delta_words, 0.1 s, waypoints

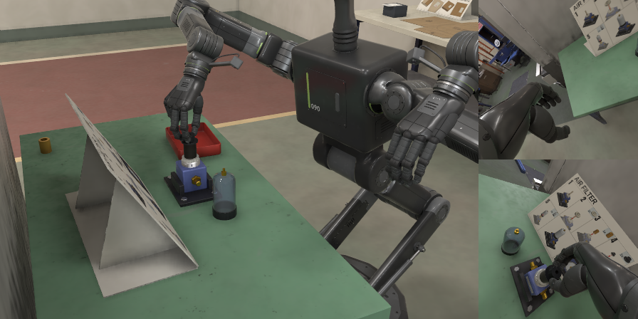R -123 496 1114, 0 100 0, -50 0 -86, 23, tips 15 28 124, 24 66 125, 6 66 125, -10 42 56, -22 42 51. L 297 410 768, 0 100 0, 82 0 57, 52, tips 15 -13 124, 21 -80 125, 4 -80 125, -12 -81 122, -28 -83 109. Base. Camera 652, 0 45 89, 100 0 0

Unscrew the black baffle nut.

R right 0 cw 27 open 4t500498500i500503500m500502500r500500500l500500500 L right 0 tipaway 0 open 1t501500500i500500500m500500500r500501500 B500501500
